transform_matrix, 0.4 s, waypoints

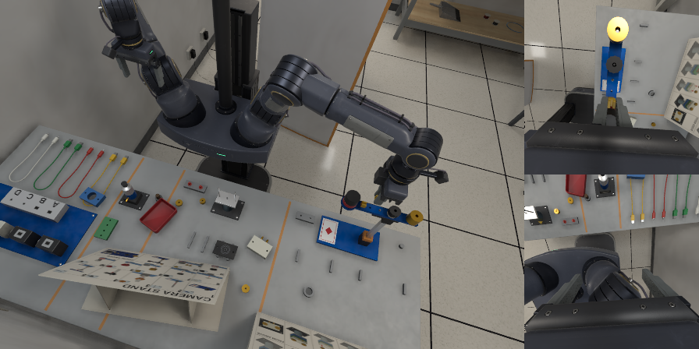R 156 -200 353, 0 0 -100, 0 -100 0, 110. L 313 589 315, -1 1 -100, 100 1 -1, 14. Base. Camera 776 345 1002, -52 -10 -85, -30 95 7
right matrix: 1.000 0.000 0.003 0.156 0.000 -1.000 0.003 -0.200 0.003 -0.003 -1.000 0.353; gripper: 0.110
left matrix: -0.010 1.000 -0.005 0.313 1.000 0.010 0.011 0.589 0.011 -0.005 -1.000 0.315; gripper: 0.014
base: 0.000 0.000 0.000

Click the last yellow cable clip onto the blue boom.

right matrix: 1.000 0.000 -0.001 0.156 0.000 -1.000 -0.001 -0.200 -0.001 0.001 -1.000 0.353
left matrix: -0.006 1.000 -0.001 0.313 1.000 0.006 0.010 0.589 0.010 -0.001 -1.000 0.306; gripper: 0.010
base: 0.000 0.000 0.001
